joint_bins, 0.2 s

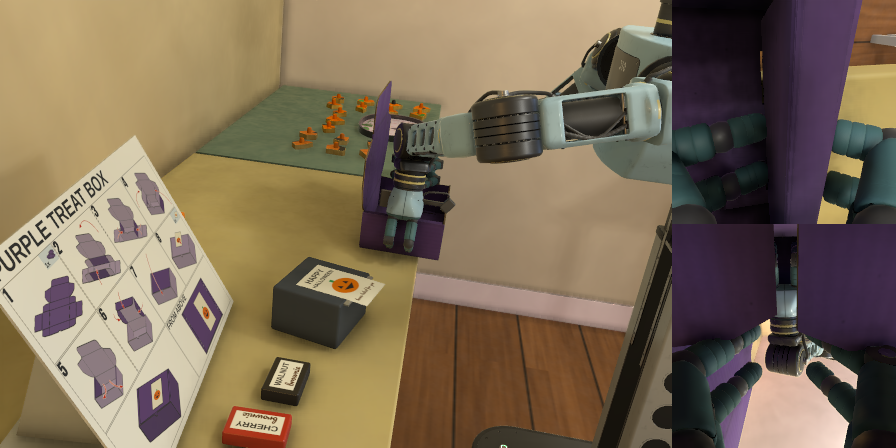R joints 22 41 -39 80 -39 68 -12, 457 -98 945, 2 100 -1, -100 2 1, 30, tips 18 -24 131, 19 22 131, -19 26 131, -19 -26 131. L joints 81 25 -106 90 -103 79 158, 460 117 850, 1 18 -98, 1 98 18, 4, tips 19 4 106, 19 -16 103, -19 -16 103, -19 5 104. Torso joints 732. Base. Camera 408 1276 1406, 14 -91 -40, -98 -19 8

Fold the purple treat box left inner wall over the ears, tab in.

128 150 125 159 121 113 153 113 128 121 129 128 135 128 128 137 129 128 119 129 130 129 129 131 129 130 129 8 128 131 129 128 125 127 128 127 128 128 132 128 128 128 128 128
